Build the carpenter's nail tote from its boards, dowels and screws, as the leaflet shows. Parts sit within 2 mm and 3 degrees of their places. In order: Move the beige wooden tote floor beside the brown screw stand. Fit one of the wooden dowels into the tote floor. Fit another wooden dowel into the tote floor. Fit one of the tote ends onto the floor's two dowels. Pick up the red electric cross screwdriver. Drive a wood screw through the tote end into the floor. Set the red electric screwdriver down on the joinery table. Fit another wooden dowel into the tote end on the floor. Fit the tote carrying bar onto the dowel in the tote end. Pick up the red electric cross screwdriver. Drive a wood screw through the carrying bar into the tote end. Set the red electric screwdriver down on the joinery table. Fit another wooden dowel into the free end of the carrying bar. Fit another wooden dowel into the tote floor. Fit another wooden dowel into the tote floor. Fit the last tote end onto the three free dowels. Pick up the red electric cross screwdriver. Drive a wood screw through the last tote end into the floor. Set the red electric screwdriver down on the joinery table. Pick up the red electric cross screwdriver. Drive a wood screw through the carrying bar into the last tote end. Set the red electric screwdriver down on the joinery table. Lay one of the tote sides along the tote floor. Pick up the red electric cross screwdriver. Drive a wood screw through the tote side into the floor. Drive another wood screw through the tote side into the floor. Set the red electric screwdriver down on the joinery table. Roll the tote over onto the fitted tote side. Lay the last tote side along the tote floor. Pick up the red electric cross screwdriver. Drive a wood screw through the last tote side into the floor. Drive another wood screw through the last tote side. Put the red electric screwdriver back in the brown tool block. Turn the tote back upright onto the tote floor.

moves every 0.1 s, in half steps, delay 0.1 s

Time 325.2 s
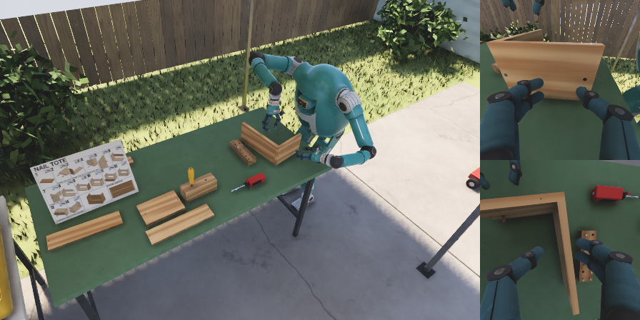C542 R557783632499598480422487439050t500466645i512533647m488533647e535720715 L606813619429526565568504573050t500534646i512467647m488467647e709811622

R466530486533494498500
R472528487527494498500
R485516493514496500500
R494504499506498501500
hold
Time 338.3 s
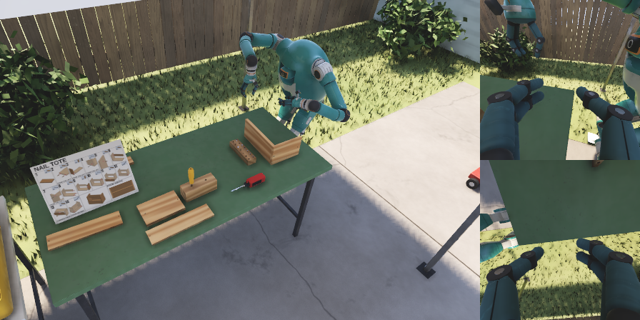C542 R528783729499600500413499451050t500466645i512533646m488533647e519722803 L584783714429526566569504572050t500534646i512467647m488467647e686802703

hold
B500498502
B500496506
B500493511
B500490516
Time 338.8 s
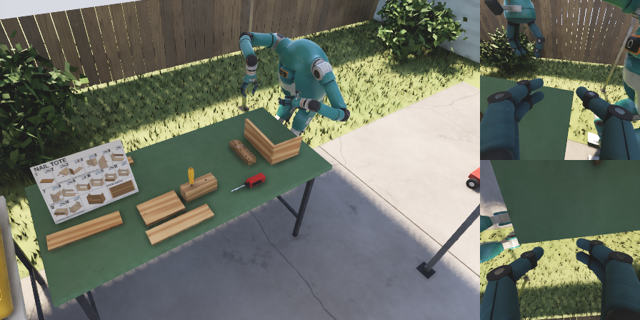C542 R528784729499600500413500450050t500466645i512533646m488533647e518722803 L584783715429525565568504573050t500534646i512467647m488467647e687802706

B500488521
B500485525
B500483529
B501481532
B501478536
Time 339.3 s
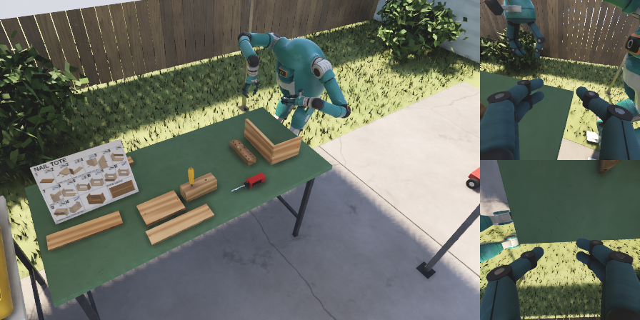C542 R532783727499600500418500442050t500466645i512533646m488533647e515722799 L589783718423525559561504579050t500534646i512467647m488467647e692802719

B501476540
B501474544
B501472548
B501470551
B502469553
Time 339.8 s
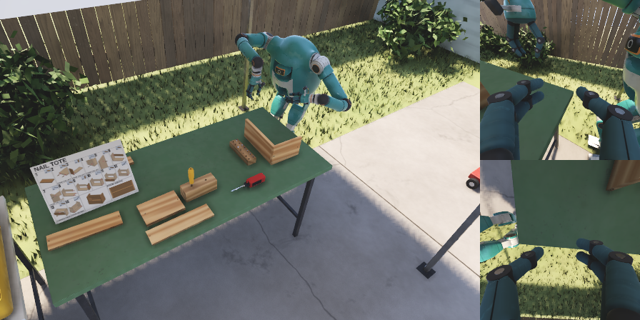C542 R538783724499600500429500430050t500466645i512533646m488533647e510722792 L597783724414525545548504588050t500534646i512467647m488467647e698802743

B502467556
B502465559
B502464561
B502463562
B502462564
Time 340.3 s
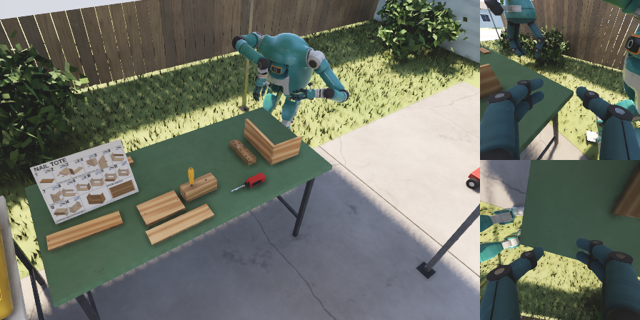C542 R548783721499600500446500416050t500466645i512533646m488533647e505722781 L605783734407525525527504596050t500534646i512467647m488467647e700802775

B502461566
B503461567
B503460567
B502460568
B502460568
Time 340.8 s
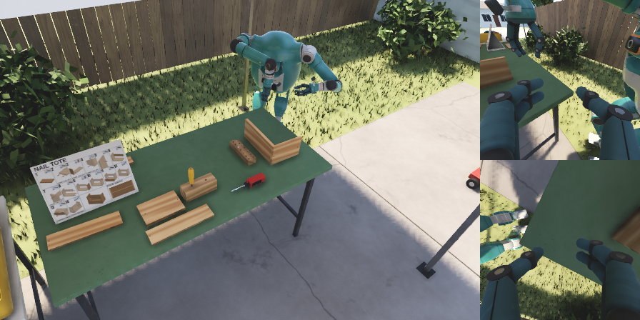C542 R559783720499600500468500405050t500466645i512533646m488533647e503722768 L611783747403525501503504600050t500534646i512467647m488467647e693802811

B503460568
B503460567
B502461566
B502462566
B502462564
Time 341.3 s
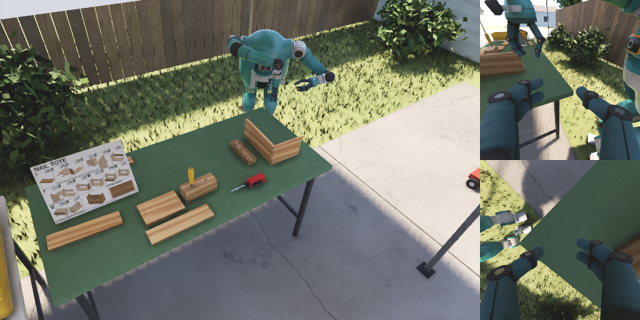C542 R571783722499600500493500400050t500466645i512533646m488533647e504722754 L614783761406526477477504597050t500534646i512467647m488467647e677802844

B502463562
B502464560
B502466559
B502467556
B502469553
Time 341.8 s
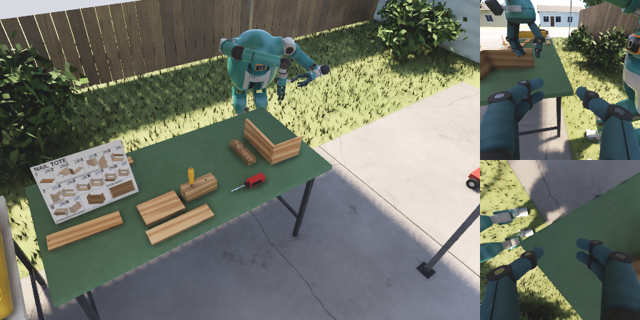C542 R581783727500600499516500401050t500466645i512533646m488533647e508722743 L614783775414526456456504589050t500534646i512467647m488467647e657802869

B501470550
B501472547
B501474544
B501477540
B501479536
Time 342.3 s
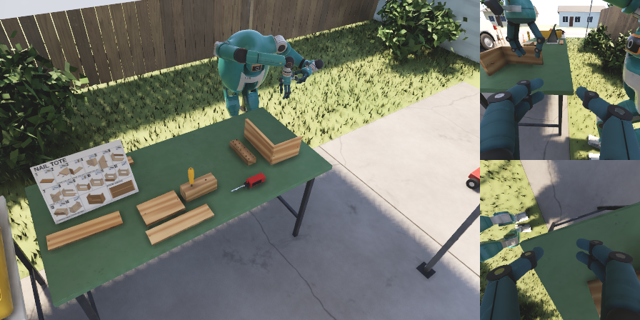C542 R587783732500600499534499406050t500466645i512533646m488533647e513722735 L611783785423526441440504580050t500534646i512467647m488467647e637802885

B501481532
B500483528
B500486524
B500488520
B500491516
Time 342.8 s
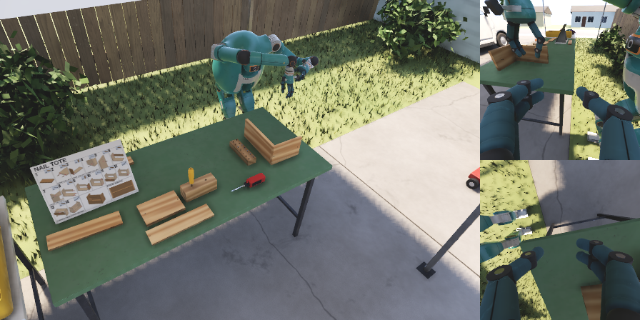C542 R591783736500600499544499410050t500466645i512533646m488533647e517722731 L609783791430526433432504573050t500534646i512467647m488467647e625802892

B500494511
B500496506
hold
B501498500
B501496500
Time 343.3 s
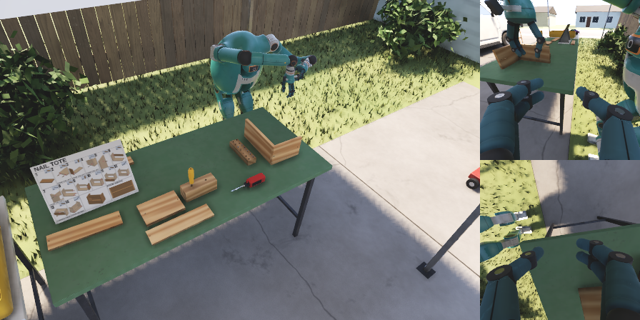C542 R592783736500600499547499411050t500466645i512533646m488533647e517722729 L608783792432526431430504571050t500534646i512467647m488467647e622802894

B502493500
B502490500
B503487500
B503484500
B504482500
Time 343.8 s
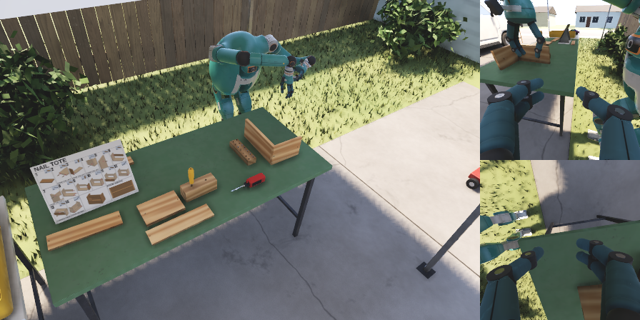C542 R588783733500600499546499411050t500466645i512533646m488533647e513722725 L605783789432525431430504571050t500534646i512467647m488467647e618802889

B504480500
B505477500
B506475500
B506473500
B506471500
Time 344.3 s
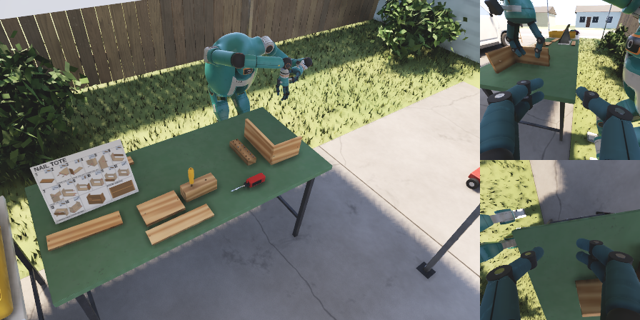C542 R579783724500600499546499411050t500466645i512533646m488533647e504722716 L596783780432525431430504571050t500534646i512467647m488467647e609802880

B507469500
B507467500
B507466500
B508464500
B508463500
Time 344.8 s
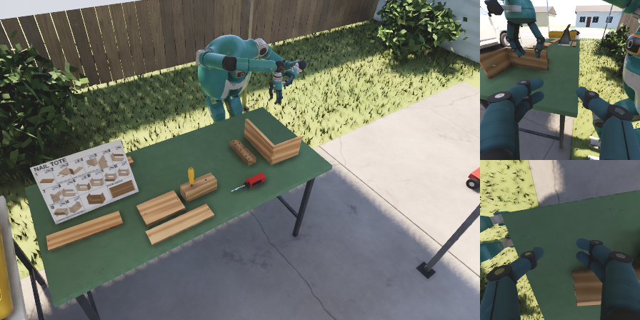C542 R566783712500600499546500411050t500466645i512533646m488533647e490722703 L583783767432526431430504571050t500534646i512467647m488467647e595802868

B508462500
B509462500
B509461500
B509460499
B509460499
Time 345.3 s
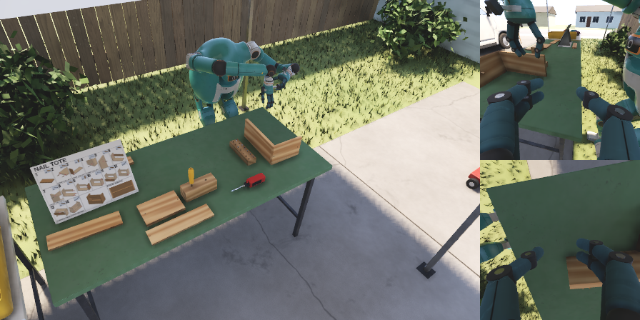C542 R551783697500600499546500411050t500466645i512533646m488533647e475722688 L568783752432525431430504571050t500534646i512467647m488467647e580802852

B509460500
B508460500
B508460500
B509461500
B509462500
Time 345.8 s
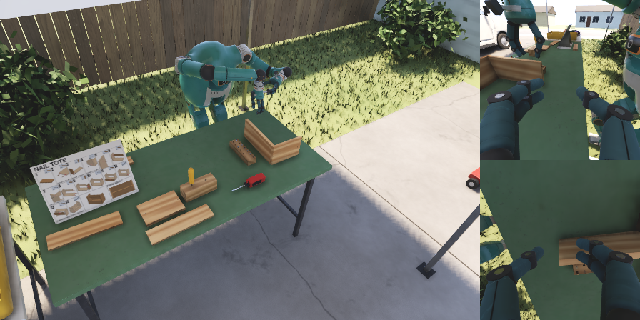C542 R535783681500600499546499411050t500466645i512533646m488533647e459722673 L551783737432525431430504571050t500534646i512467647m488467647e564802837

B508463500
B508464500
B508465500
B507466500
B507468500
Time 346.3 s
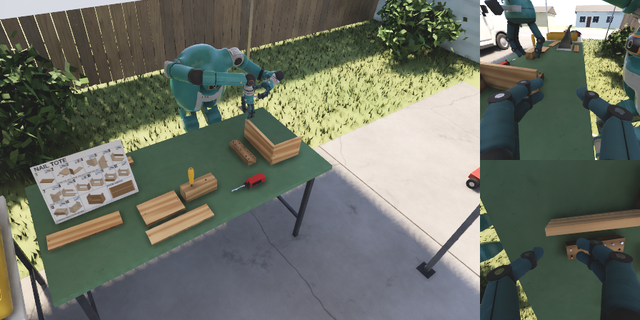C542 R520783667500600499546499411050t500466645i512533646m488533647e445722659 L537783723432526431430504571050t500534646i512467647m488467647e550802823

B506470500
B506472500
B506474500
B506476500
B505478500
